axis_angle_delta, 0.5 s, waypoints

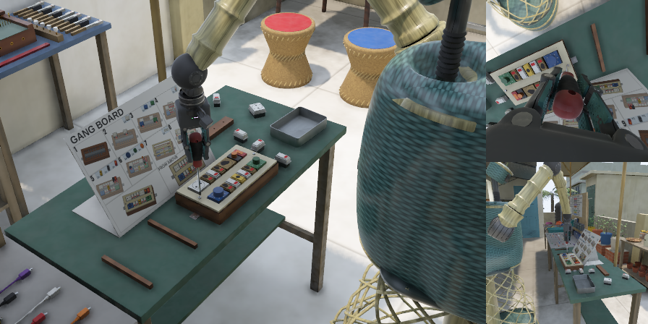R 622 72 1008, -1 0 -100, 73 68 -1, 30. Base. Camera -110 1146 1905, 39 -71 -59, -88 -47 -2

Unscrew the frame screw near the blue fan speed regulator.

position: 0.0 0.2 0.0; rotation: -0.01 0.00 -1.00 63.1; gripper: 0.0
base: 0.0 0.0 0.0
